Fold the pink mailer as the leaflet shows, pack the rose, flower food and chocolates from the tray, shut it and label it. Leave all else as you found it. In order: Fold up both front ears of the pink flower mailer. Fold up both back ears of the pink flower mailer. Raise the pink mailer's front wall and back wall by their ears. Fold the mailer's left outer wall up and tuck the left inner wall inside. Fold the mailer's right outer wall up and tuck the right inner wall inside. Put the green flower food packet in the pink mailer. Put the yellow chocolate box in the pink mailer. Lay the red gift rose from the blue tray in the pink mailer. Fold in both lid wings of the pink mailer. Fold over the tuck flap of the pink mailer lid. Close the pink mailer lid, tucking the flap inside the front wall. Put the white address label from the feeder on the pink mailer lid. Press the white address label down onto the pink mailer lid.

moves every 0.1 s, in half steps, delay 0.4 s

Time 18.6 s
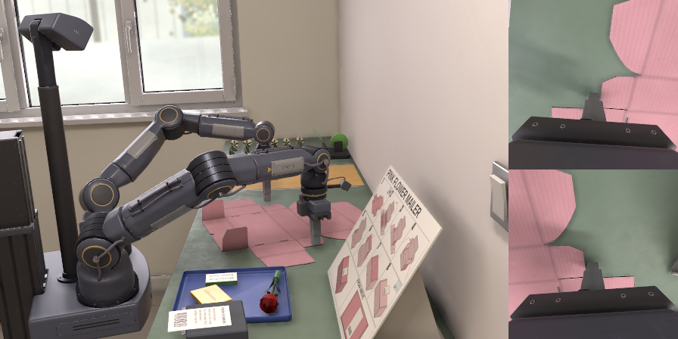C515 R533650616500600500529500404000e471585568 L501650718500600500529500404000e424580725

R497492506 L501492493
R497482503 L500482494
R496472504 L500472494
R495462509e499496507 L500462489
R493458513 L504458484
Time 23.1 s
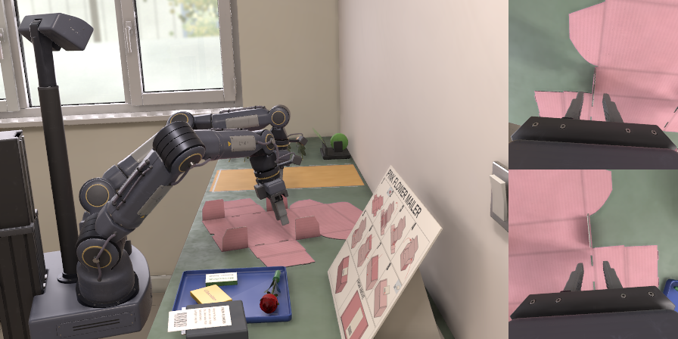C515 R507638629530595508529499404036e447562558 L508633700490599497529500404036e437583710

R497500500500500500500
hold
hold
R476508494501500493500 L497520500
R453520486505500486500 L496544499499500501500
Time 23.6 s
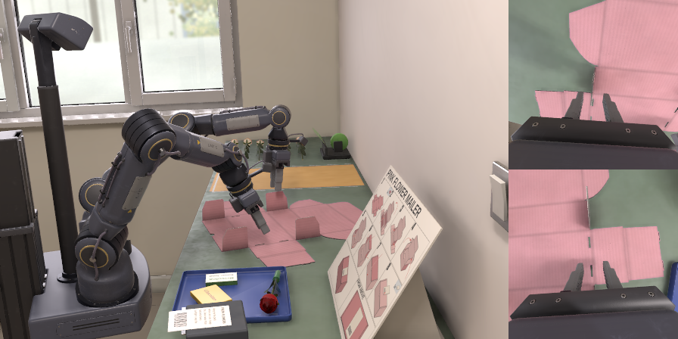C515 R499641626539591512529500404036e440558555 L509634700490599497529500404036e437583710

R434530483506500479500 L493560499499500504500
R433532482506502479500 L496560499499500504500
R440526485505500483500 L497554500
R456518489505500488500 L497538500499500501500
R476510494 L497516497
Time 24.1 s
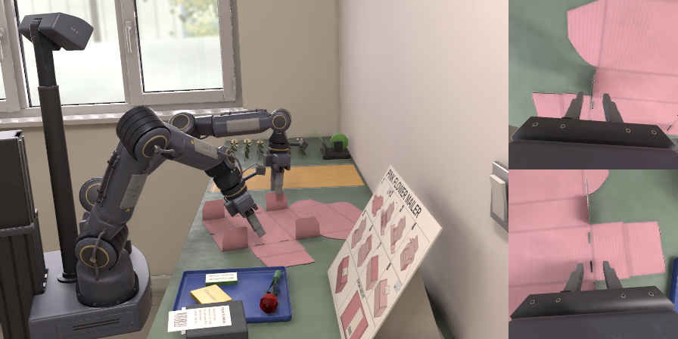C515 R493644624545588514529500404036e432554555 L508639700489599497529500404036e437585711

L499504499
hold
R500498500500500500492 L497498500500500500492
hold
hold
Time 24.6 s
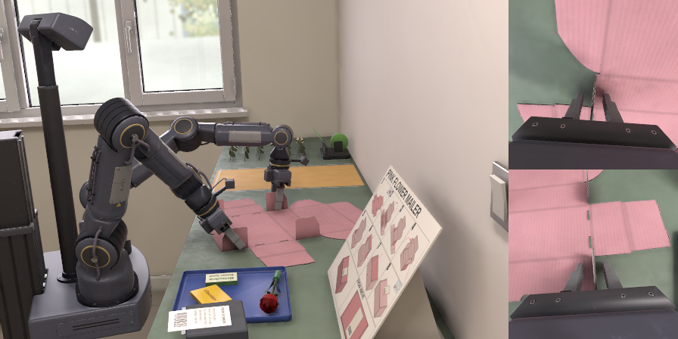C515 R481649621555582517529500404036e425551555 L508650700487599496529500404036e438587713

R499498499500500500492
R499498499500500500492 L500498500500500500492
R497498500500500500492
R497498500500500500492 L499500499500500500492
R497498500500500500493
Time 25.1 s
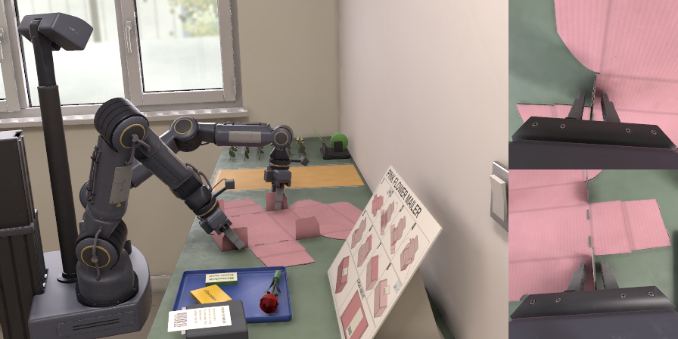C515 R482649621555582517529500404024e425551555 L508649700487599496529500404028e438587713

R499500499500500500495 L497498500500500500495
R500500500500500500497
R500500500500500500497 L497498500500500500497
hold
R499498499499500501500 L497498500501500496500
